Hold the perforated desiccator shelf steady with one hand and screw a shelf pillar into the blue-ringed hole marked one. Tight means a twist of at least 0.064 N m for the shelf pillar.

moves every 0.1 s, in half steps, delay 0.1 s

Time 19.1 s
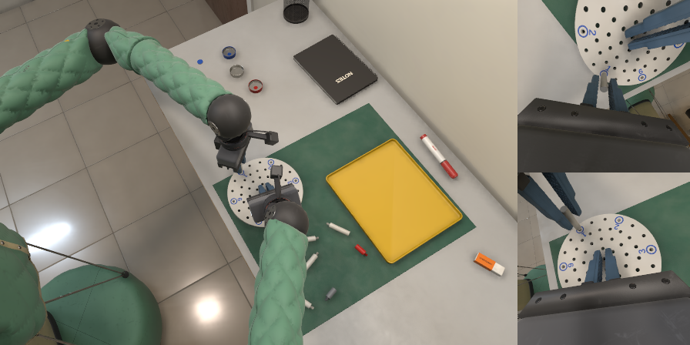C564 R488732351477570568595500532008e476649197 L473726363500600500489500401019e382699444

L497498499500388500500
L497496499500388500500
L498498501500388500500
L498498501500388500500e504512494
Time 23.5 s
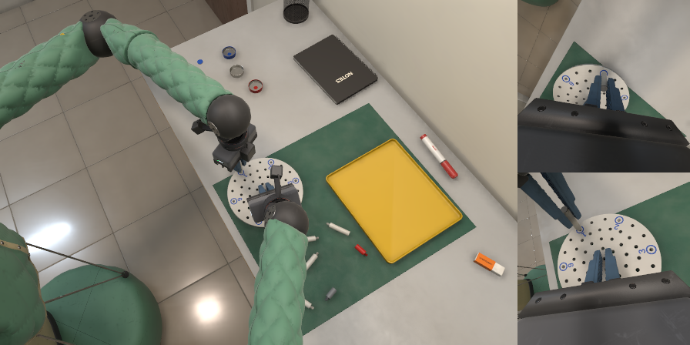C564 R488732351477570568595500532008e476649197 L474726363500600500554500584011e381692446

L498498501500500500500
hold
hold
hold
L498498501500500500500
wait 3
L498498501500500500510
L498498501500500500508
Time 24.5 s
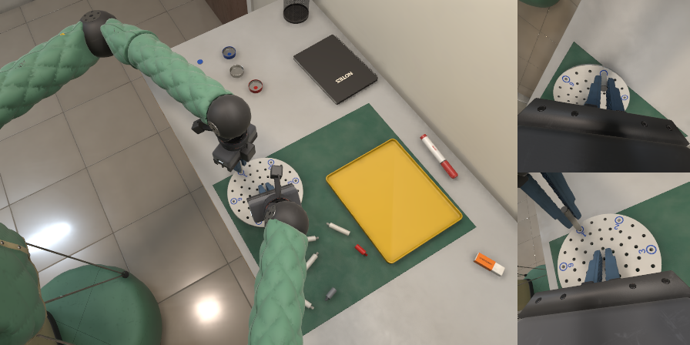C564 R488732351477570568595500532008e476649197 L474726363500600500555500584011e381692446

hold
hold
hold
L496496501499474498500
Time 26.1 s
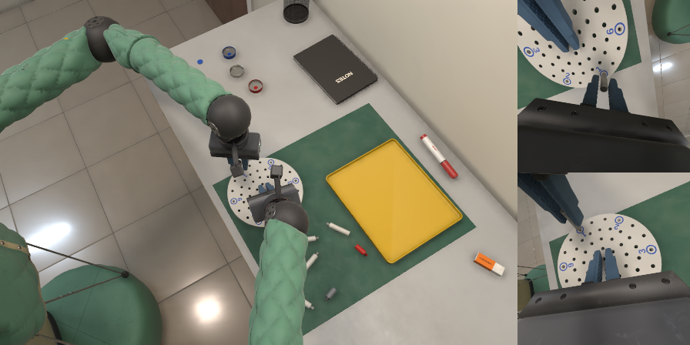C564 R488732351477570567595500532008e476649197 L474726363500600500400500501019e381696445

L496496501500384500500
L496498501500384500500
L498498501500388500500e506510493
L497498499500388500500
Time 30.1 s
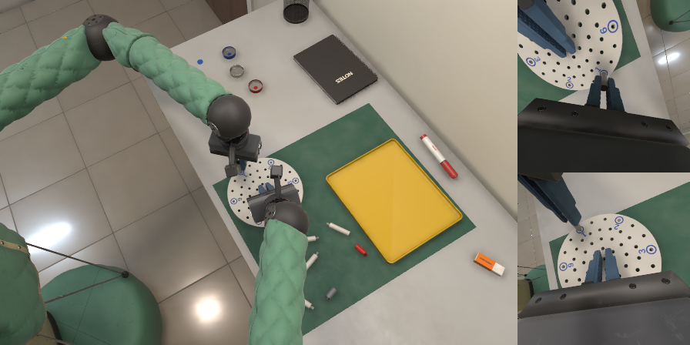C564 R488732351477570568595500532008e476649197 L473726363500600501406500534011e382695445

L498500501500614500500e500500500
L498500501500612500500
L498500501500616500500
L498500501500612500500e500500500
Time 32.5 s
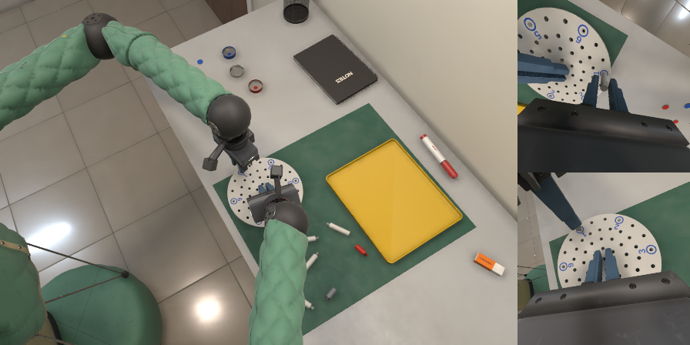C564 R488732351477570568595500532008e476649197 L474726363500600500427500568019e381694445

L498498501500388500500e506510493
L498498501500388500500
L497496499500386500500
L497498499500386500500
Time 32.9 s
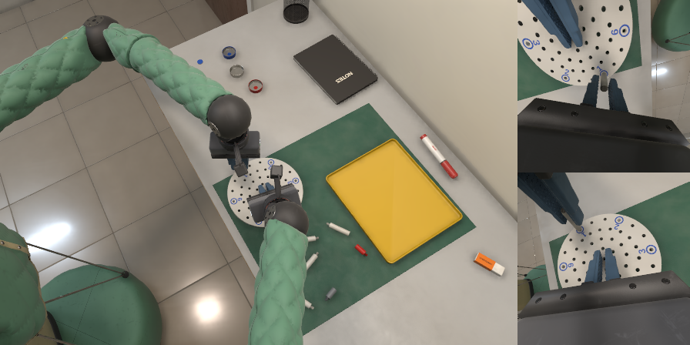C564 R488732351477570568595500532008e476649197 L473726363500600500400500491019e381696445

L498498501500388500500e506508493
L496498501500386500500
L496496501500386500500
L498498501500388500500
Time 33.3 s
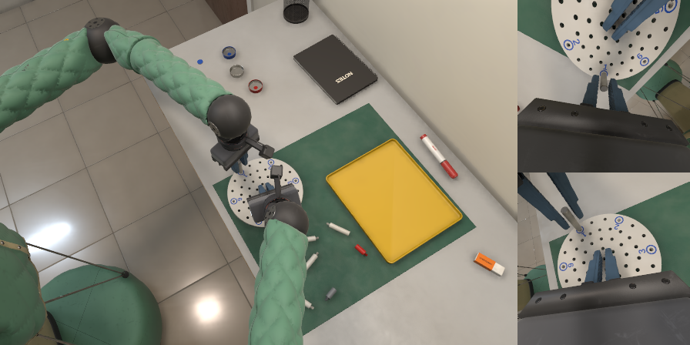C564 R488732351477570568595500532008e476649197 L473726363500600500448500414019e382698444

L498498501500386500500
L498498501500386500500e504512494
L497496499500386500500
L498496501500388500500
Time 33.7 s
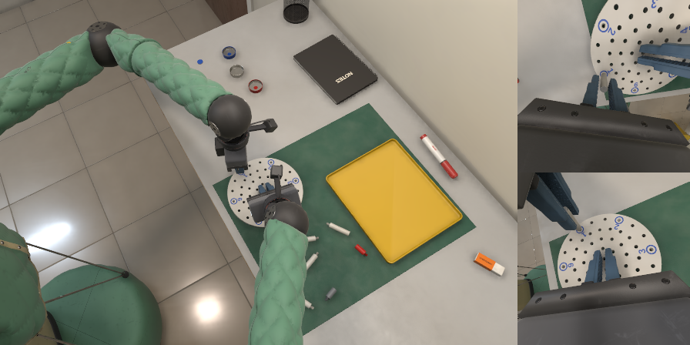C564 R488732351477570568595500532008e476649197 L474726363500600500519500402019e382700444

L498498501500388500500
L498498501500386500500e504514494
L497498499500388500500
L498496501502388499500
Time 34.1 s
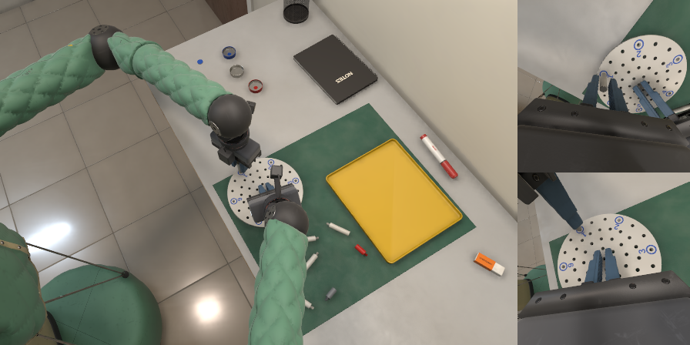C564 R488732351477570568595500532008e476649197 L474726363500600499585500448019e382702443

R496506501 L498498501502386499500
L497498499500386500500e505516492
L496498500500400500481
R496508500 L496498501500444500500
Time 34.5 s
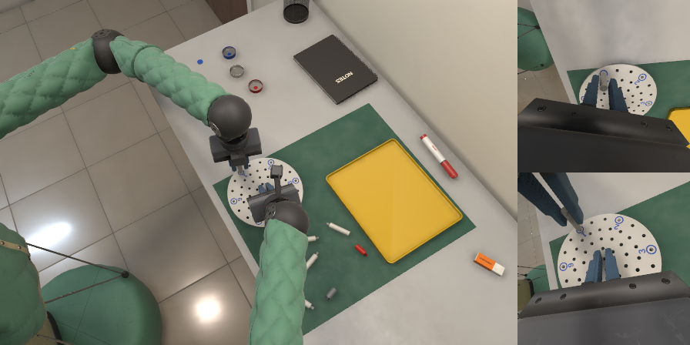C564 R488732351477570567595500532008e476649198 L474726362500600500593500536019e383705442

L496498501500482500500
hold
L498496501500514500500
L498498501500556500500
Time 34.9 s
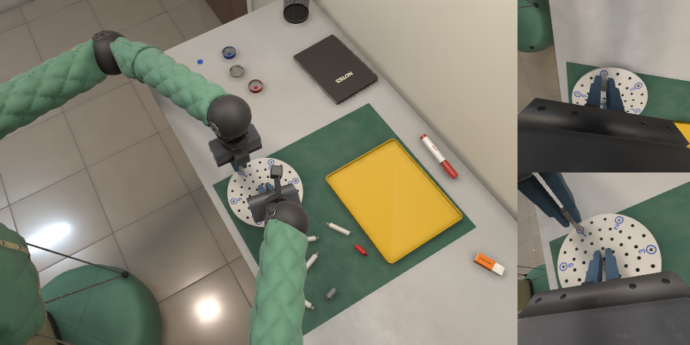C564 R488732351477570568595500532008e476649197 L473726363500600500591501542011e383706442

L498498501500596500500
L498498501500610500500e501486502
L499498503500610500500
L499498503500612500500
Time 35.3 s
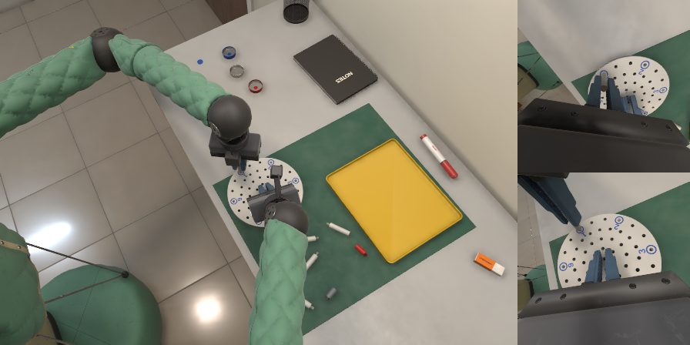C564 R488732351477570568595500532008e476649197 L473726363499600500597501476011e382704443

R496508501 L499498503500614500500
L499498503500612500500e501488502
L498498501500614500500
L498498501500614500500
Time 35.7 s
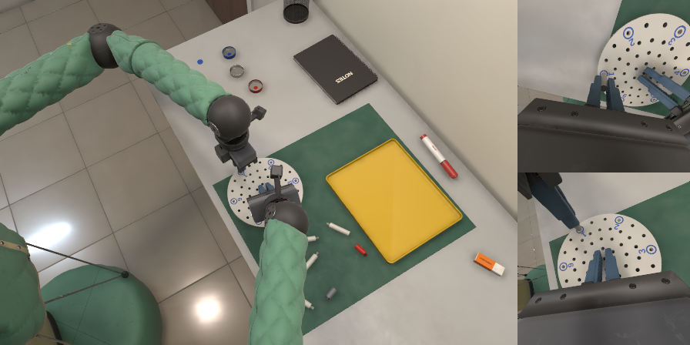C564 R488732351477570568595500532008e476649198 L473726363500600500548500412011e382701444

L498498501500614500500
L498498501500612500500e502492499
L498498501500614500500
L498498501500614500500
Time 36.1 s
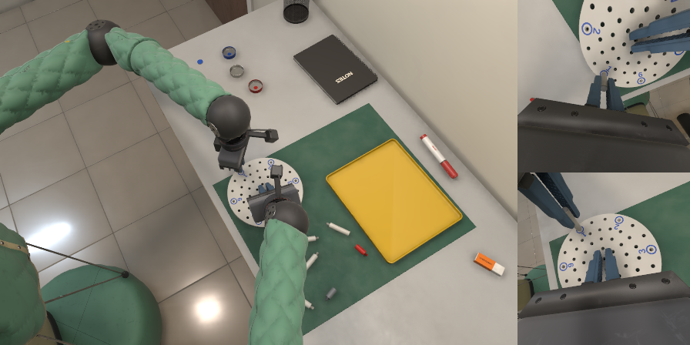C564 R488732351477570567595500532008e476649198 L473726363500600500466500406011e382699444

L498498501500610500500
L498498501500612500500e502494499
L498498501500614500500
L498498501500614500500
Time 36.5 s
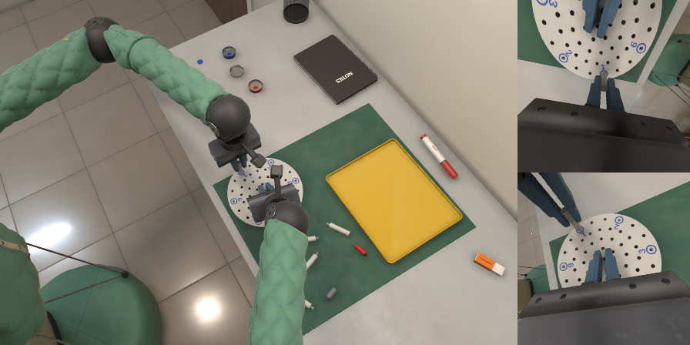C564 R488732351477570567595500532008e476649198 L473726363500600500404500473011e381696445

R496506501 L498498501500610500500
L498498501500614500500e505496496
L497498499500612500500
L497498499500612500500
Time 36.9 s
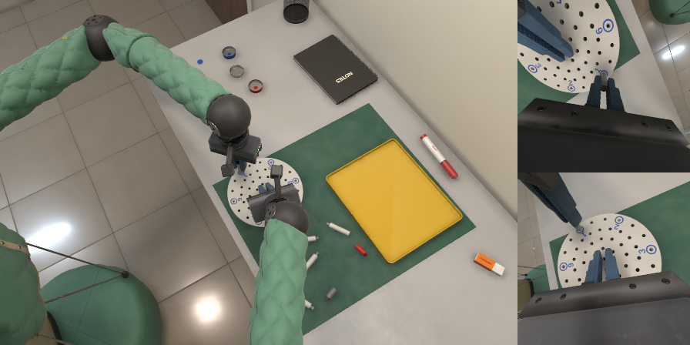C564 R488732351477570567595500532008e476649198 L474726363500600500410500544011e381695445

R496508501 L497498499500612500500e505496496
L498498501500614500500
L498498501500614500500
L496498501500614500500e505496496
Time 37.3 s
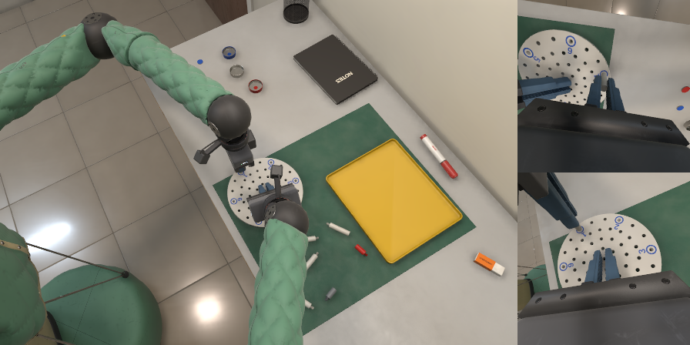C564 R488732351477570567595500532008e476649198 L474726363500600500471500596011e381694445

L496498501500614500500
L496498501500606500500
L496498501500572500500
L498498501500530500500
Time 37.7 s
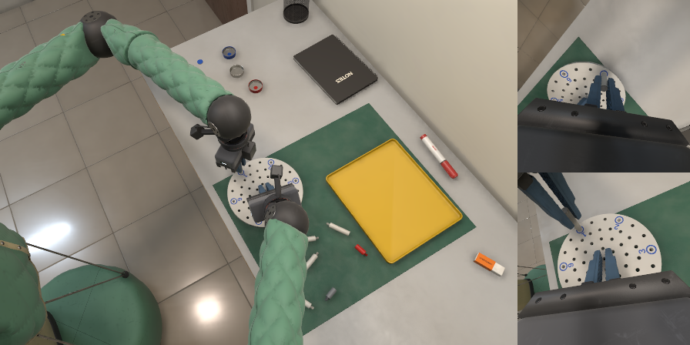C564 R488732351477570567595500532008e476649198 L474726363500600500548500588011e381693446

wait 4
L496498501
L497498503
hold
hold
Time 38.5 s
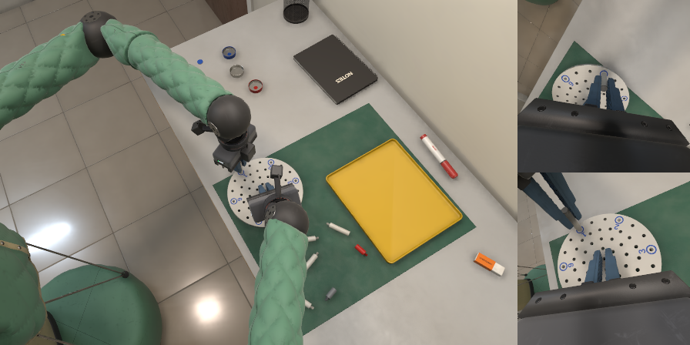C564 R488732351477570567595500532008e476649198 L474726363500600500553500585011e381693446

L498498501
hold
hold
hold
L496498501500500500510
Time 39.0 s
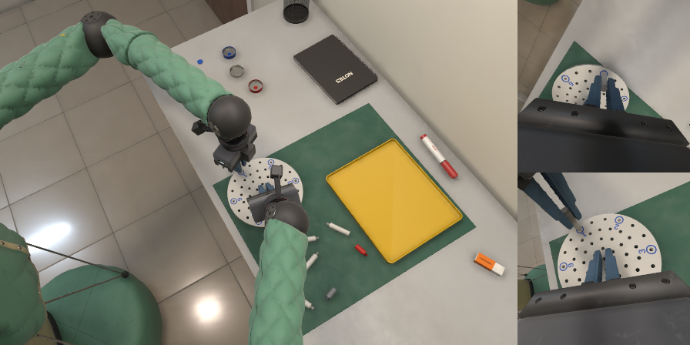C564 R488732351477570567595500532008e476649198 L474726363500600500553500585011e381693446

L496498501500500500508
hold
hold
L498496501500488500500
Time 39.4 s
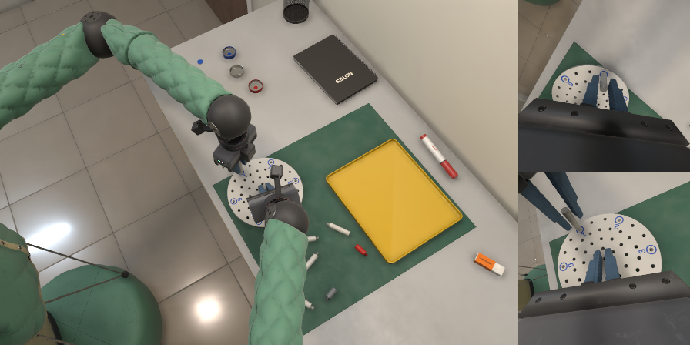C564 R488732351477570567595500532008e476649198 L473727363500600500553500585019e381693446

L498498501500448500500
L498498501500410500500
L498498501500390500500
L498498501500390500500e503506497
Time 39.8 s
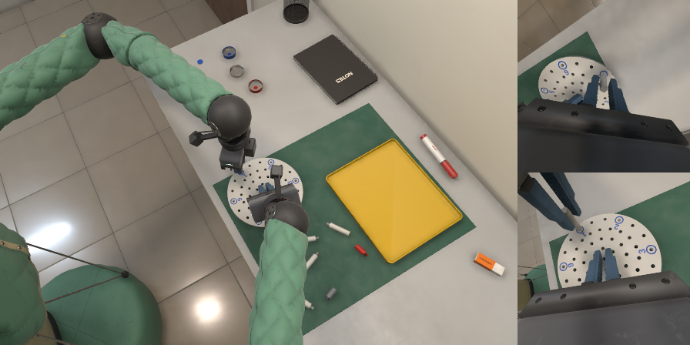C564 R488732351477570567595500532008e476649198 L474726363500600500500500600019e381694445

L496498501500386500500
L496496501502388499500
L498498501502388499500
L498496501500388500500e506510493
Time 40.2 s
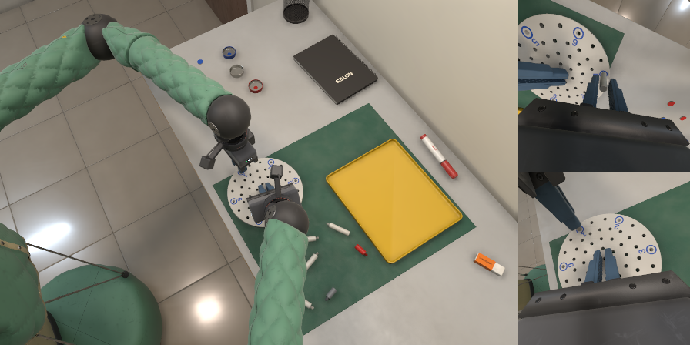C564 R488732351477570567595500532008e476649198 L473727363500600500426500567019e381695445

L498496501500386500500
L498496501500388500500
L498498501500386500500
L498498501500388500500e506510493
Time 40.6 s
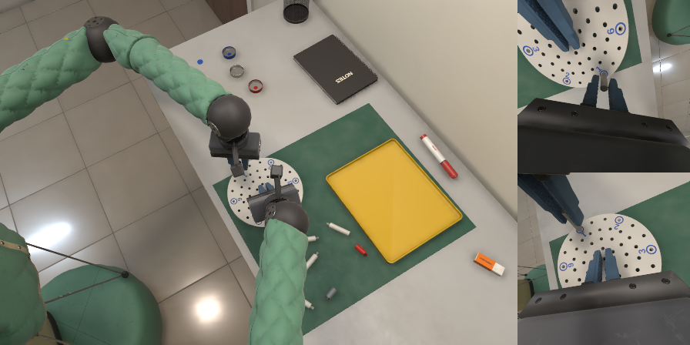C564 R488732351477570567595500532008e476649198 L474726363500600500400500499019e381697445

L498498501500388500500
L496498501502388499500
L496498501500386500500e504514494
L498496501500388500500
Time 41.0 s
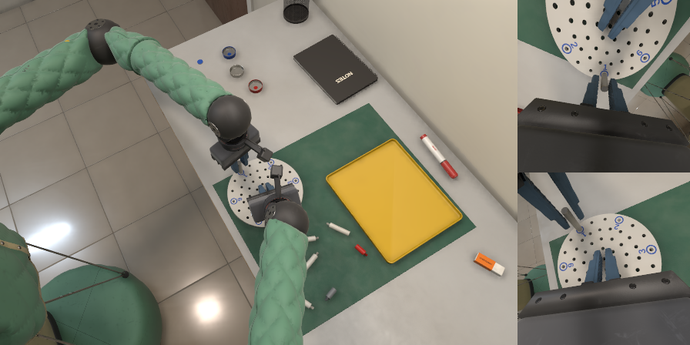C564 R488732351477570567595500532008e476649198 L473726363500600501433500426019e382698444

L498496501500386500500
L497498499500388500500e504516494
L498498501500386500500
L498496501500386500500
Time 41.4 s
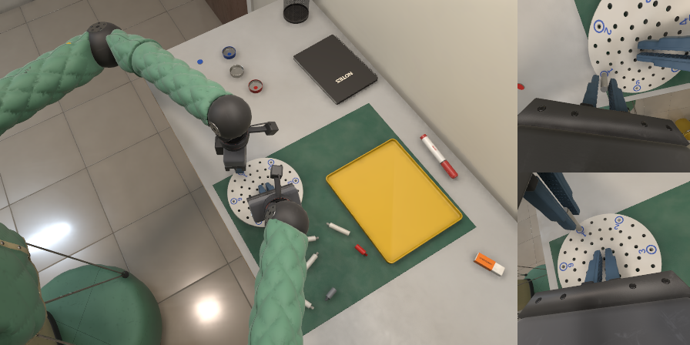C564 R488732351477570567595500532008e476649198 L474726363500600500511500401019e382700444

R496506501 L496498501500388500500e504512494
L496498500502388499500
L498496501502388499500
L497498499499390498500
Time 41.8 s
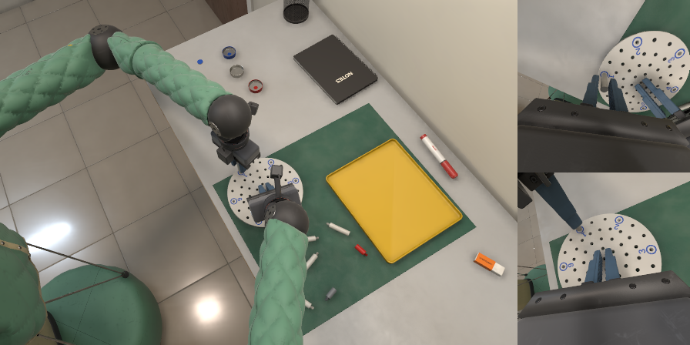C564 R488732351477570567595500532008e476649197 L473726363499600500581501442019e382702443

R496508500 L498498501499390498500
L498496501500388500500e505516492
L498498501500390500481
L498498501500426500500
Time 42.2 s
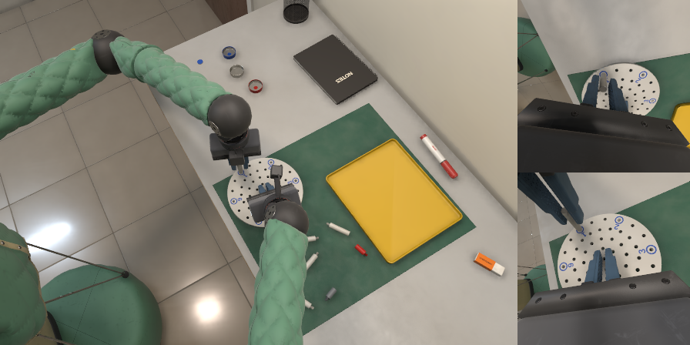C564 R488732351477570567595500532008e476649197 L473726363500600500595501530012e382706442

L498498501500470500500
R496508501 L498498501
L498498501500502500500
L498498501500538500500
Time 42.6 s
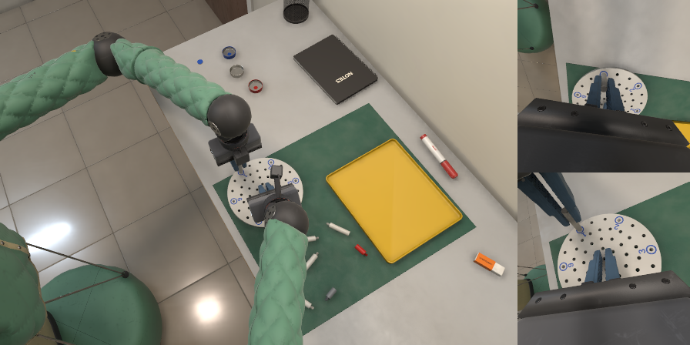C564 R488732351477570567595500532008e476649197 L473726363500600500591500543011e383707442

L498498501500582500500e504490499
L498498501500606500500
L498498501500614500500
L498498501500614500500e501488502
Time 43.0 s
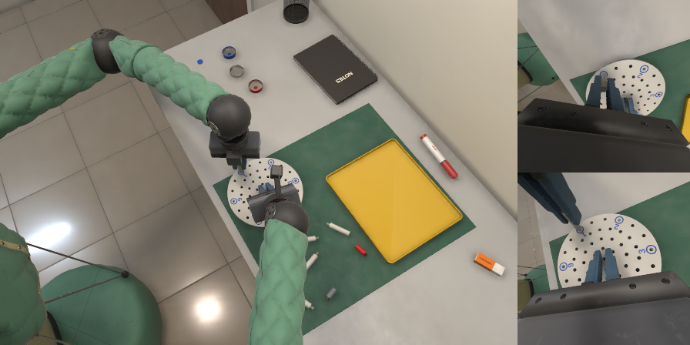C564 R488732351477570567595500532008e476649198 L473726363500600500599500484011e382705443

L498498501500616500500
L498498501500614500500
L496498501502612499500
L496498501502612499500e504488499
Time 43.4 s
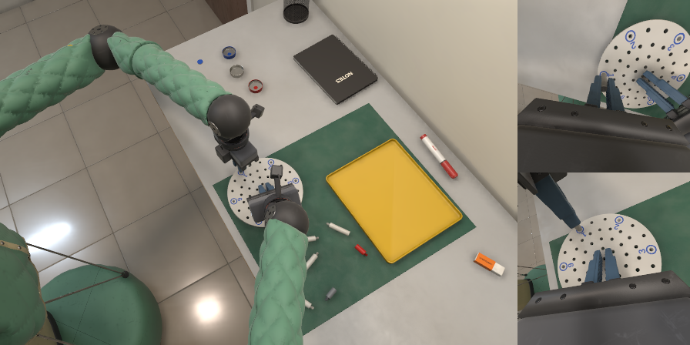C564 R488732351477570567595500532008e476649198 L474726363500600500553500415011e382702444

L496498501501612502500
L496498501501614502500
R496506500 L496498501500612500500e502492499
L497498503500614500500
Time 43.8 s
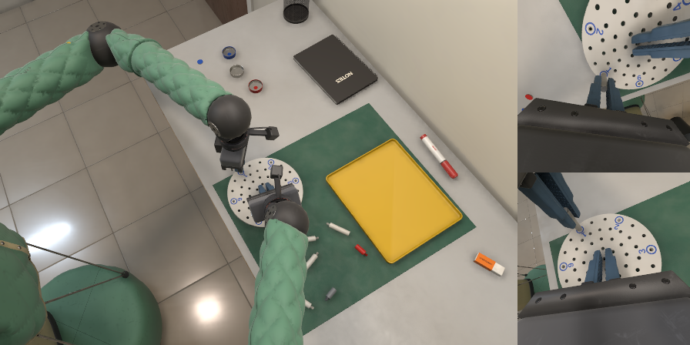C564 R488732351477570567595500532008e476649198 L474726363500600500474500403011e382700444

L497498503502614499500
R496508501 L497498503502610499500
L497498503500612500500e502492499
L497498503500614500500
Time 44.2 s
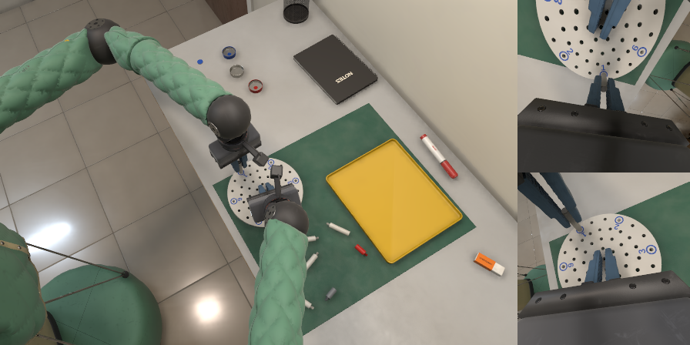C564 R488732351477570567595500532008e476649198 L474726362500600500411500454011e381698445

L497498503500614500500
L497498503500612500500
L499500503500614500500e502494499
L500500504499612498500
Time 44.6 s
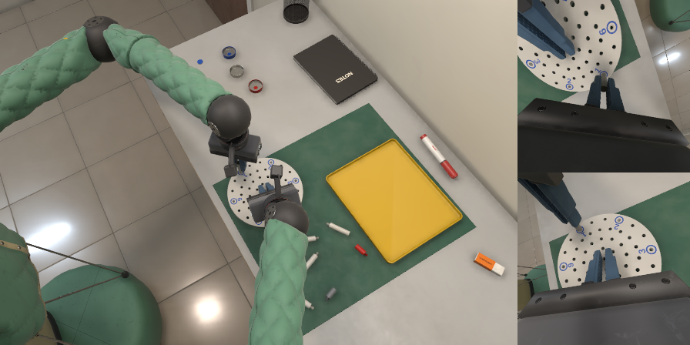C564 R488732351477570567595500532008e476649198 L473726362500600500411500546011e381695445

L500498504499612498500
L500498504500614500500
L499500503500612500500
L499500503499610498500e505496496
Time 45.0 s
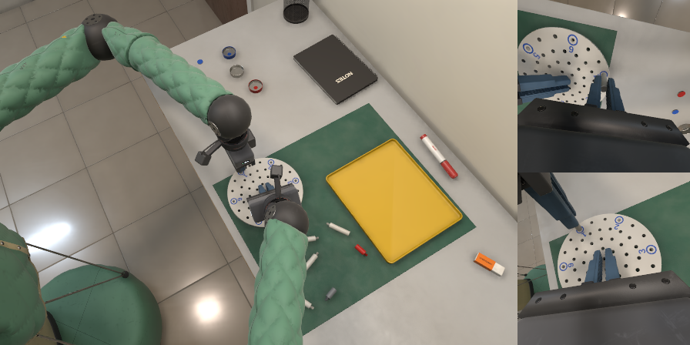C564 R488732351477570567595500532008e476649198 L473726363499600500474500597011e381695445

L499500503499614498500
L499500503500612500500
L499500503500586500500
L499500503500542500500
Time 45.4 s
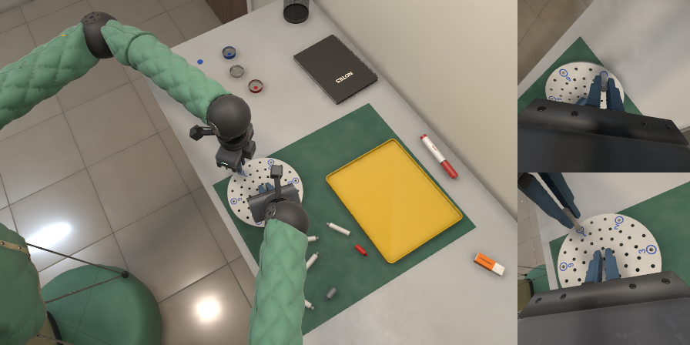C564 R488732351477570567595500532008e476650198 L473726363499600500544500590011e381693446

hold
hold
L498498501500500500500
hold
hold
hold
L498498501500500500500
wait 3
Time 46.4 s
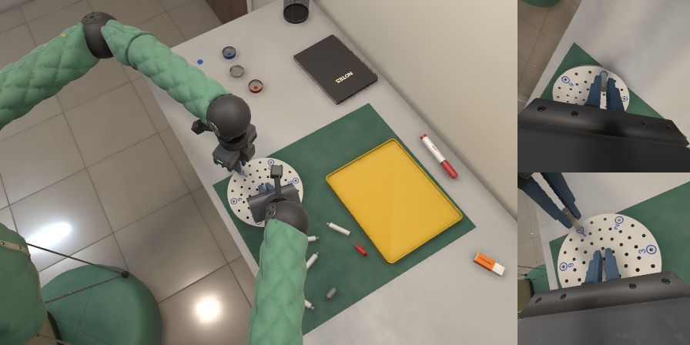C564 R488732351477570567595500532008e476649198 L473726363500600500554500584011e381693446

L498498501500500500510
L498498501500500500508
hold
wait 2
L496496501500474500500
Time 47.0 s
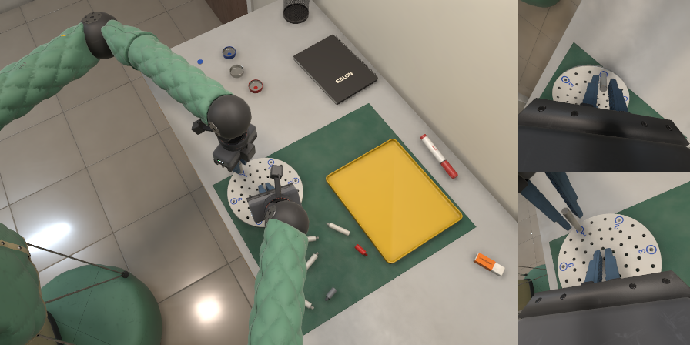C564 R488732351477570567595500532008e476649197 L473726363500600500554500584019e381693446

L498498501500434500500
L498500501500408500500
L498498501500394500500e506512493
L498496501500388500500
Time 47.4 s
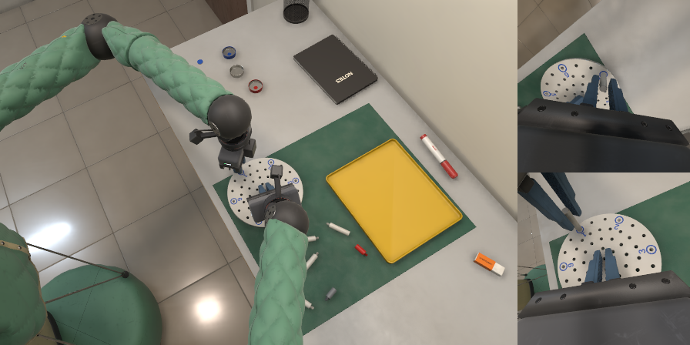C564 R488732351477570567595500532008e476649197 L473727363499600500516500599019e381695445

L498496501500386500500e503506497
L498498501500388500500
L498496501502386499500
L498498501502388499500
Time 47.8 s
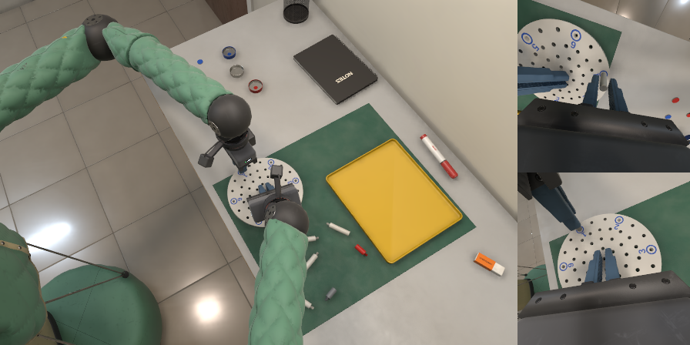C564 R488732351477570567595500532008e476649197 L474726363500600499438500578019e381695445

L498498501500388500500
L498498501500384500500e506510493
L498498501500386500500
L498496501500390500500
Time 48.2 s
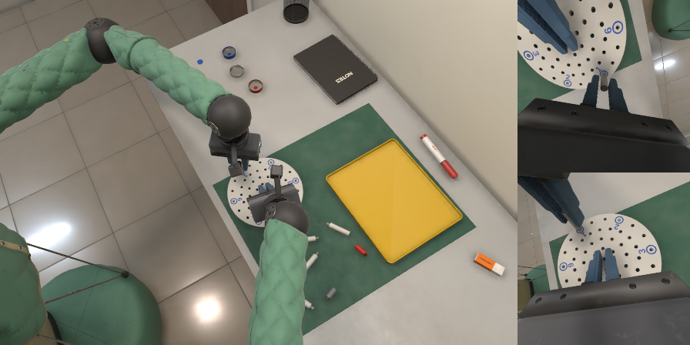C564 R488732351477570567595500532008e475649197 L474727363500600500400500505019e381697445

L496498501500388500500
L496498501500388500500e504512494
L498498501500388500500
L498496501502388499500
